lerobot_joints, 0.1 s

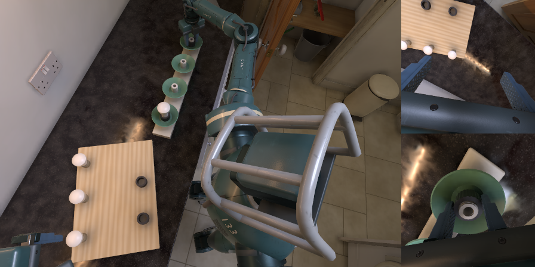R joints 71 113 -87 60 -77 81 12, 113 -777 83, -1 -1 -100, -91 -41 2, 41. L joints 152 5 -135 51 -24 110 -148, 446 102 476, 0 0 -100, 0 100 0, 110. Torso joints 422. Base. Camera 227 49 903, -11 -38 -92, -99 12 7
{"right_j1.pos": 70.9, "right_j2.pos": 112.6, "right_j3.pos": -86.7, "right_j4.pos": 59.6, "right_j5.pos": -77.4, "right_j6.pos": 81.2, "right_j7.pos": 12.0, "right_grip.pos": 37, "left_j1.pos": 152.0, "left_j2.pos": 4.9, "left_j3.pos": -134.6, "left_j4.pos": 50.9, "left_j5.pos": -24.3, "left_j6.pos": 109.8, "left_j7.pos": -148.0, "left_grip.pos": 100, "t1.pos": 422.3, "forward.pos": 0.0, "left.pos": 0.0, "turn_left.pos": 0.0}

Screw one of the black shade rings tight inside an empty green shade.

{"right_j1.pos": 70.0, "right_j2.pos": 112.6, "right_j3.pos": -86.6, "right_j4.pos": 60.0, "right_j5.pos": -77.1, "right_j6.pos": 80.6, "right_j7.pos": 40.3, "right_grip.pos": 33, "left_j1.pos": 152.0, "left_j2.pos": 4.8, "left_j3.pos": -134.6, "left_j4.pos": 50.8, "left_j5.pos": -24.3, "left_j6.pos": 109.9, "left_j7.pos": -148.0, "left_grip.pos": 100, "t1.pos": 422.2, "forward.pos": -0.2, "left.pos": 0.1, "turn_left.pos": 0.0}
